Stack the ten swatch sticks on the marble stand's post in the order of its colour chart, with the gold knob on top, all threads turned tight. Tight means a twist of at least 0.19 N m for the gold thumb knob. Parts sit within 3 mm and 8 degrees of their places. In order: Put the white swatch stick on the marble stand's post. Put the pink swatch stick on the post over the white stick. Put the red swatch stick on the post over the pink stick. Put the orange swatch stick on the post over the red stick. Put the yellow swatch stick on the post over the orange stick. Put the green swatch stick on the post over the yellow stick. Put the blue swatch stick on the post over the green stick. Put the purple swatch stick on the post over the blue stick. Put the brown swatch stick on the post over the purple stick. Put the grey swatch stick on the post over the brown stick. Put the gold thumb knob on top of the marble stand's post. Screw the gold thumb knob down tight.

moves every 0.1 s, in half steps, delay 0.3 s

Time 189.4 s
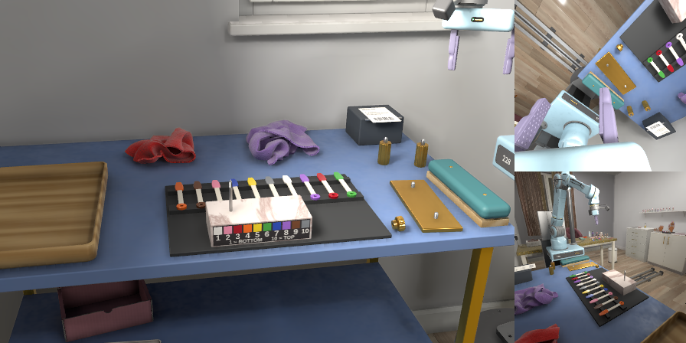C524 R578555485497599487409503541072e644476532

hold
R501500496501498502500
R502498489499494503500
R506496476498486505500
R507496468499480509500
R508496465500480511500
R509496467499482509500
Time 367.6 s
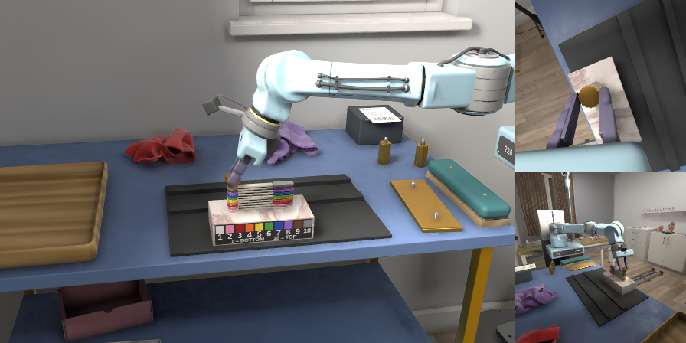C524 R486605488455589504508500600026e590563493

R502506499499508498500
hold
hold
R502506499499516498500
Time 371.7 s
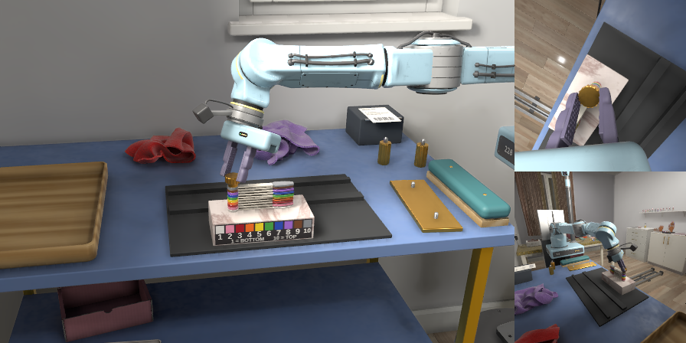C524 R483605487472589465422500562027e578561516

R503508503500542500500e526508444
R501506504500530500500e517510464
hold
hold
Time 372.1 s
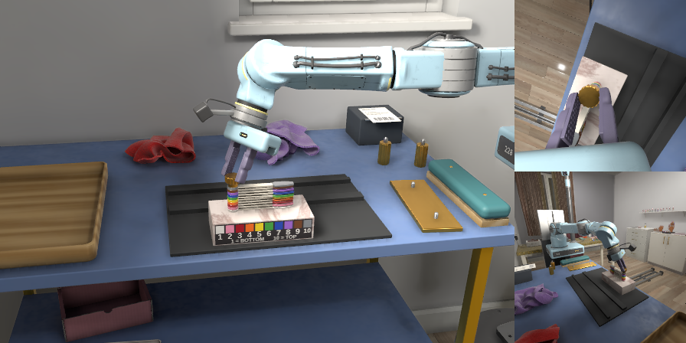C524 R483605487465589472438500578027e583560504

hold
R501506502500518500500
R503506503500534500500
R503506503500538500500
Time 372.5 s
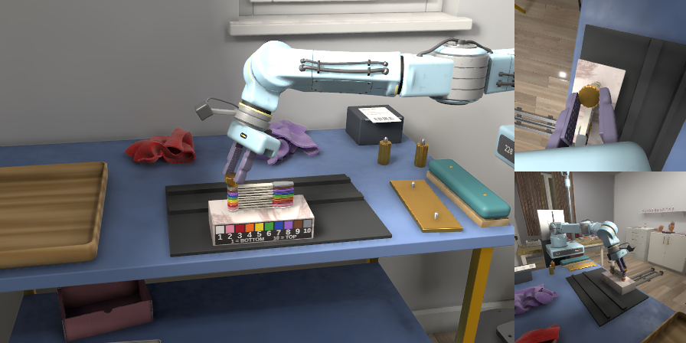C524 R484605487463589475444500583027e584561502

R503506503500536500500
R503506501500526500500
hold
hold
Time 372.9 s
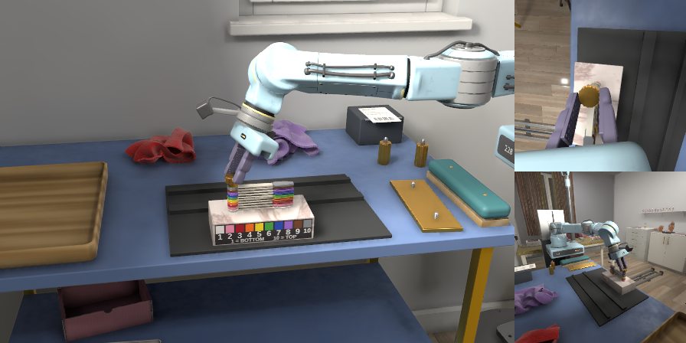C524 R484605488458589483462500593027e587562497

R500506500499504498511
hold
hold
R500500500
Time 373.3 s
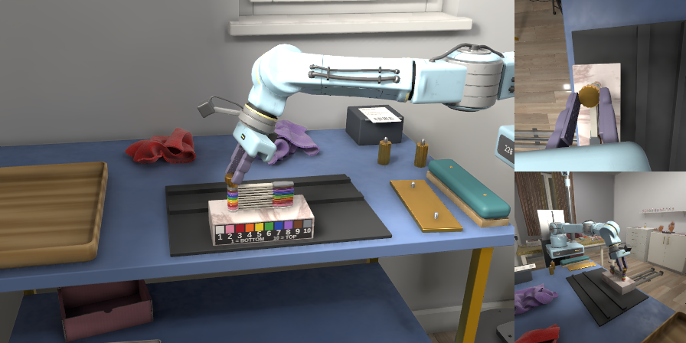C524 R484605488457589486469500595027e588562496

hold
R499494503
R498488507
R503480509
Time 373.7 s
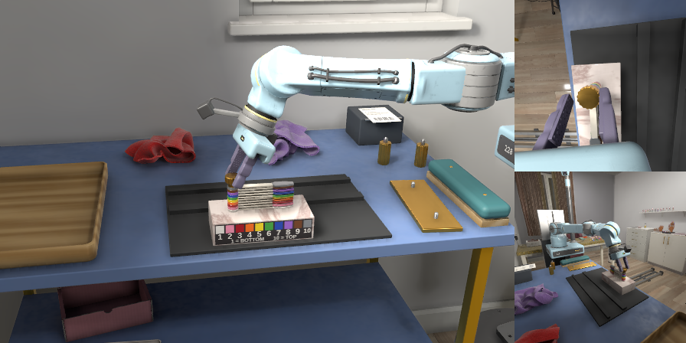C524 R484606488458590486470500595038e587562496

R513474506500504500500
R523468500493518494500
R531464497487538488534
R535472496480558482500
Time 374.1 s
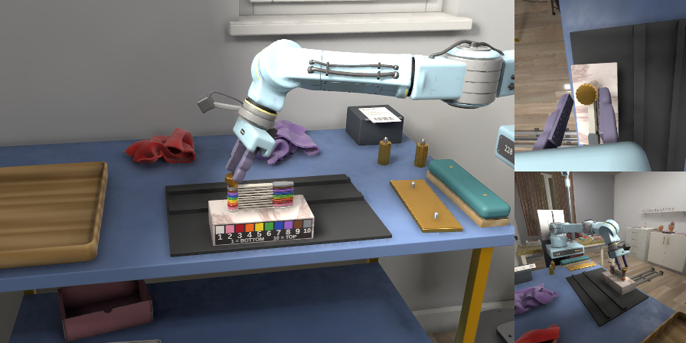C524 R485602489457589487471501596038e589559495

R537482491477572477500
R537488491477578477500
R537490491479578478500
R538492488483580476500e509484495
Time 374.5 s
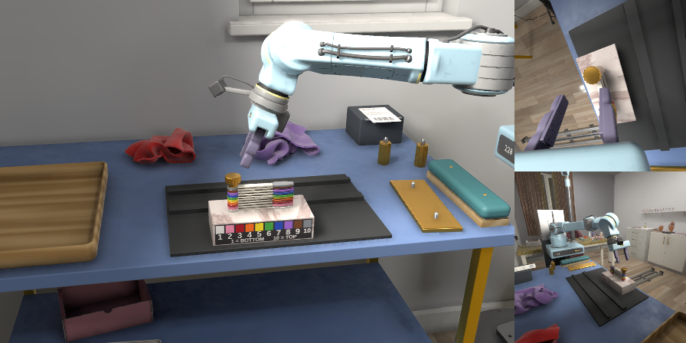C524 R493596488465593490512515598058e592552491

R537494491483580476500e505488496
R536498489485580478500
R536500489487582477500
R536506489490582478500
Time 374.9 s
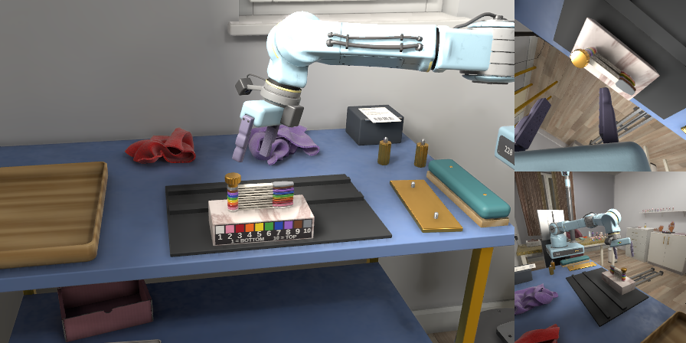C524 R501594486476597494567521571072e594548489

R537508491491584480500
R538508488493582481500
R538512488494584479500
R536516489497584480500
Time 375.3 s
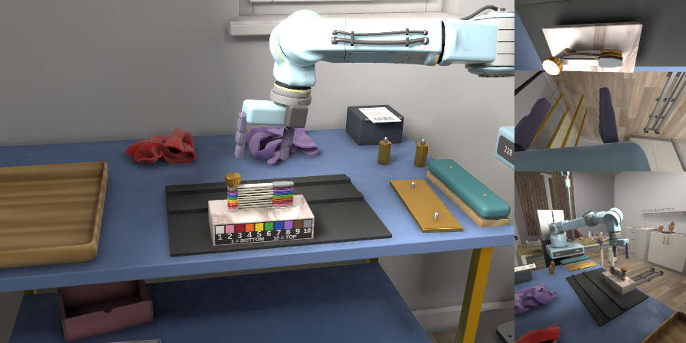C524 R509595484489599496598511517072e596545489

R534516489498580484500
R530514489502568487500e510502488
R523510492502554489500
R513508495500532494500
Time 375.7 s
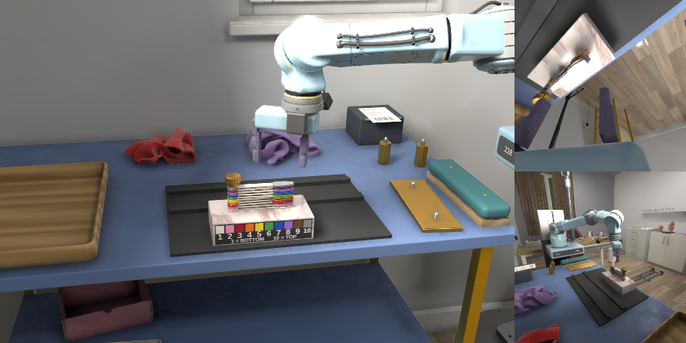C524 R517598481501600496590497457072e598543487

R504502501499510498500
hold
hold
hold
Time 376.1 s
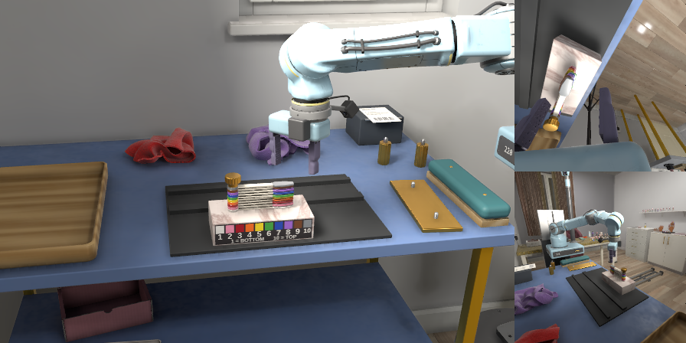C524 R520600480505600495576493435072e599543486

hold
hold
hold
hold
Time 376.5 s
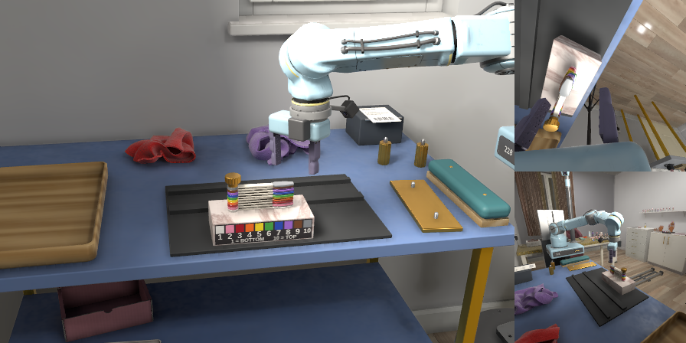C524 R520600480505600495576493435072e599543486

hold
hold
hold
hold
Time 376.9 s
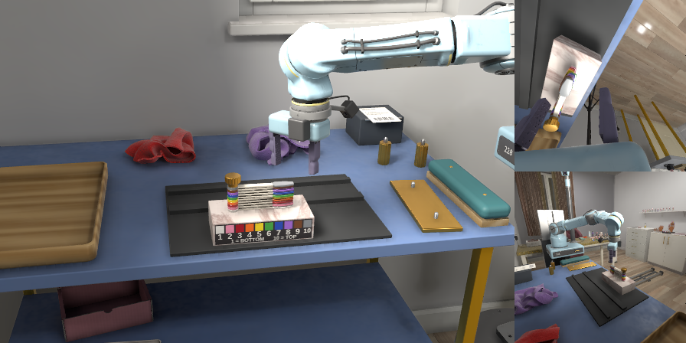C524 R520600480505600495576493435072e599543486

done
